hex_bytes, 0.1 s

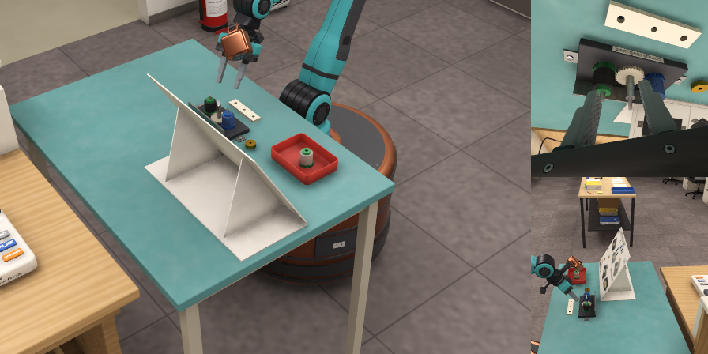R -108 1117 1742, -31 86 -41, 91 13 -40, 42. Base. Camera 2012, 0 64 77, 100 1 0

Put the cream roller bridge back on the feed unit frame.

7FB8327EA7C184A73E9E8800800800
